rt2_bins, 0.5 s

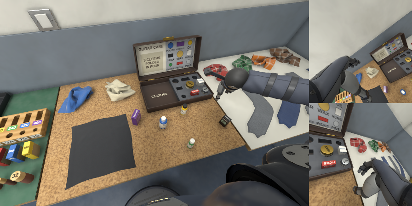R 455 -473 112, 1 0 -100, 66 -75 0, 42, tips 15 18 125, 24 75 125, 6 75 126, -10 40 66, -21 40 59. L 500 -96 558, 0 0 -100, -100 0 0, 96, tips 15 12 123, 21 -106 124, 4 -106 125, -13 -107 122, -28 -104 102. Base. Head -18 52. Camera 122 -23 625, 59 -19 -79, -31 -95 0

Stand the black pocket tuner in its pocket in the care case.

0 77 129 128 129 130 63 145 129 129 128 128 128 128 128 128 128 128 128 128 128 128 128 128 128 128 128 128 128 0 128 128 128 128 128 128 128 128 128 128 128 128 128 128 128 128 128 128 128 128
